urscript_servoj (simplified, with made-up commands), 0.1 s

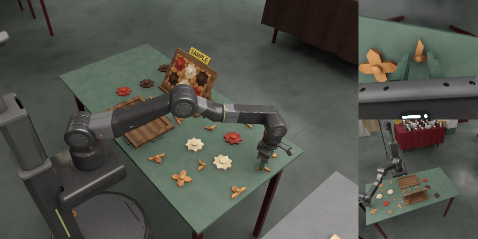R joints 36 78 18 0 85 39, 639 -504 24, 0 0 -100, -97 -26 0, 32. Torso joints 433. Base. Camera -176 -945 1061, 46 58 -67, 79 -62 0
servoj([0.6311, 1.3574, 0.3098, 0.0005, 1.4767, 0.6782])
rq_move(181)
set_torso([0.433])
set_base([0.000, 0.000, 0.0000])

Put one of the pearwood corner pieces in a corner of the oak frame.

servoj([0.6313, 1.3612, 0.3024, 0.0007, 1.4821, 0.6779])
rq_move(255)
set_base([0.000, 0.000, -0.0001])
